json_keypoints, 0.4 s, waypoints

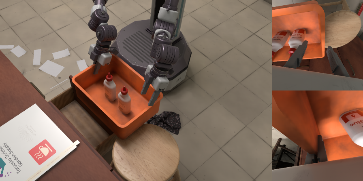R 576 155 517, 41 1 -91, -1 100 0, 4. L 537 474 610, 39 0 -92, 33 93 13, 62. Camera 1093 950 1636, -43 -42 -80, -73 68 4
{"right": {"points": [527.7, 154.6, 626.5, 576.4, 143.5, 516.8, 576.2, 167.0, 516.9]}, "left": {"points": [491.0, 474.7, 721.0, 550.8, 512.3, 615.7, 523.6, 436.1, 604.8]}}

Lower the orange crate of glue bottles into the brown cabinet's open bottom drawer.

{"right": {"points": [526.8, 154.8, 628.0, 576.1, 145.1, 518.6, 576.0, 165.2, 518.6]}, "left": {"points": [522.1, 488.3, 685.0, 568.8, 522.9, 574.3, 562.1, 452.9, 571.9]}}
